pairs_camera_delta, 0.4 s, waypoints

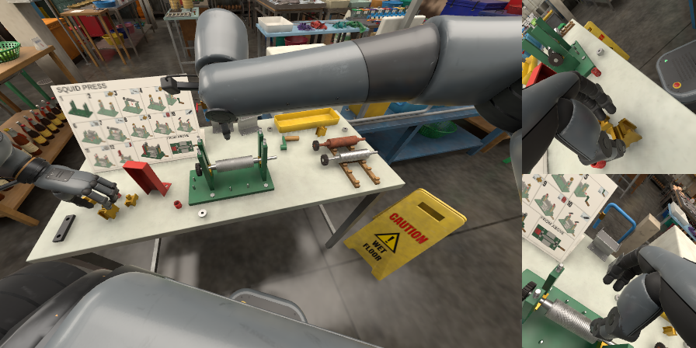R -95 -127 460, 0 64 77, -23 -75 63, 53, tips 16 12 124, 27 80 125, 6 81 125, -16 81 121. L -475 87 508, 1 64 77, -100 8 -6, 39, tips 17 -19 124, 26 -74 125, 6 -75 125, -15 -75 121. Base. Head 14 50. Camera 1312, 0 -64 -77

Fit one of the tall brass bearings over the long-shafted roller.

R: position x=+0 y=+0 z=+0 grip=-1 thumb thumb_x=+0 thumb_y=+0 thumb_z=+0 index index_x=+0 index_y=+0 index_z=+0 middle middle_x=+0 middle_y=+0 middle_z=+0 ring ring_x=+0 ring_y=+1 ring_z=+0 | L: position x=-1 y=+16 z=+21 rotation rx=+0.2 ry=-0.1 rz=+0.0 thumb thumb_x=+0 thumb_y=+0 thumb_z=+0 index index_x=+0 index_y=+0 index_z=+0 middle middle_x=+0 middle_y=+0 middle_z=+0 ring ring_x=+0 ring_y=+0 ring_z=+0 | base forward=+0 left=+0 turn_left=+0.0
